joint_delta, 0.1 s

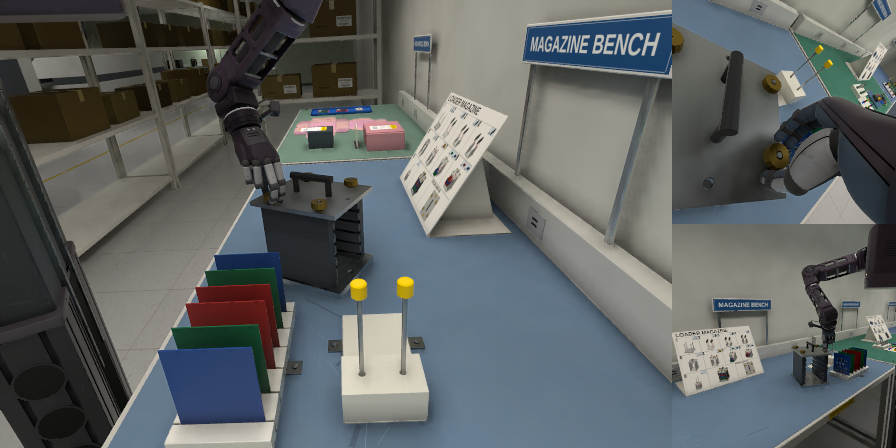R joints 80 -4 -141 109 80 -80 -151, 278 -61 181, 0 0 -100, 3 -100 0, 33, tips 13 16 105, 20 62 106, 5 62 106, -8 34 56, -18 33 50. Torso joints 929. Base. Camera 78 -677 415, 43 80 -43, 87 -49 -6

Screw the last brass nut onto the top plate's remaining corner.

R499495496502494497496501t500500500i500501500m500500500r500500499l500500500 B500500500
